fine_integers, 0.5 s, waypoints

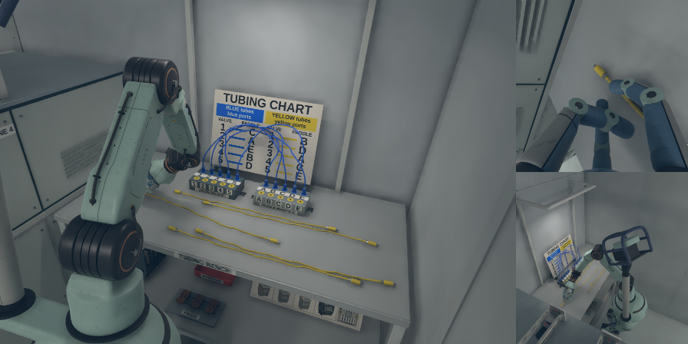R 455 236 53, 6 76 -65, -5 -65 -76, 28, tips 0 28 102, 17 10 147, -16 9 147. Base. Camera -447 -423 712, 84 22 -49, 28 -96 4
45506,23619,5312,-22752,850,-487,2827,0,2838,10235,1659,961,14696,-1630,949,14686,0,0,0

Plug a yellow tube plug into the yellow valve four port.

45848,27067,4091,-22800,874,-466,2849,0,2830,10236,1610,915,14698,-1674,914,14687,-37,31,0
